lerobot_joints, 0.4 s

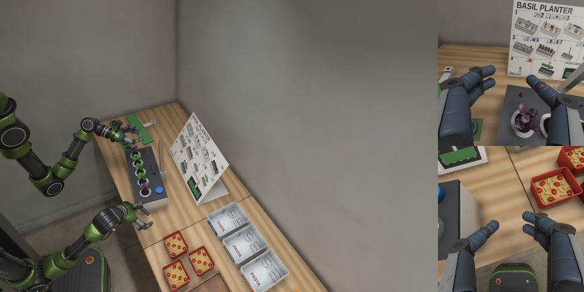R joints -16 2 126 31 -82 98, 553 -46 100, 65 3 -76, 4 -100 -1, 37, tips 0 -28 146, 12 26 147, -12 26 147. L joints 38 0 132 62 -85 61, 547 397 202, 90 22 -38, 23 -97 0, 49, tips 0 34 145, 12 -33 146, -12 -33 146. Torso joints 578. Base. Camera 590 -692 1221, 26 66 -71, 96 -26 11
{"right_j1.pos": -16.4, "right_j2.pos": 1.9, "right_j3.pos": 126.5, "right_j4.pos": 30.7, "right_j5.pos": -81.5, "right_j6.pos": 97.9, "right_grip.pos": 29, "right_thumb_x.pos": 0.0, "right_thumb_y.pos": -27.9, "right_thumb_z.pos": 146.0, "right_index_x.pos": 11.5, "right_index_y.pos": 26.2, "right_index_z.pos": 146.7, "right_middle_x.pos": -11.5, "right_middle_y.pos": 26.0, "right_middle_z.pos": 147.0, "left_j1.pos": 38.2, "left_j2.pos": -0.2, "left_j3.pos": 132.4, "left_j4.pos": 61.9, "left_j5.pos": -85.1, "left_j6.pos": 61.2, "left_grip.pos": 39, "left_thumb_x.pos": 0.0, "left_thumb_y.pos": 33.5, "left_thumb_z.pos": 145.3, "left_index_x.pos": 11.5, "left_index_y.pos": -32.5, "left_index_z.pos": 146.0, "left_middle_x.pos": -11.5, "left_middle_y.pos": -32.8, "left_middle_z.pos": 146.5, "t1.pos": 578.1, "forward.pos": 0.0, "left.pos": 0.0, "turn_left.pos": 0.0}

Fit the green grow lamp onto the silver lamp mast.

{"right_j1.pos": -16.4, "right_j2.pos": 1.9, "right_j3.pos": 126.5, "right_j4.pos": 30.7, "right_j5.pos": -81.5, "right_j6.pos": 97.9, "right_grip.pos": 29, "right_thumb_x.pos": 0.0, "right_thumb_y.pos": -28.5, "right_thumb_z.pos": 146.3, "right_index_x.pos": 11.5, "right_index_y.pos": 26.2, "right_index_z.pos": 147.0, "right_middle_x.pos": -11.5, "right_middle_y.pos": 26.4, "right_middle_z.pos": 147.0, "left_j1.pos": 47.9, "left_j2.pos": 17.6, "left_j3.pos": 116.4, "left_j4.pos": 62.4, "left_j5.pos": -101.2, "left_j6.pos": 69.8, "left_grip.pos": 39, "left_thumb_x.pos": 0.0, "left_thumb_y.pos": 33.8, "left_thumb_z.pos": 145.4, "left_index_x.pos": 11.5, "left_index_y.pos": -32.6, "left_index_z.pos": 146.0, "left_middle_x.pos": -11.5, "left_middle_y.pos": -32.7, "left_middle_z.pos": 146.4, "t1.pos": 578.1, "forward.pos": 0.0, "left.pos": 0.0, "turn_left.pos": 0.0}
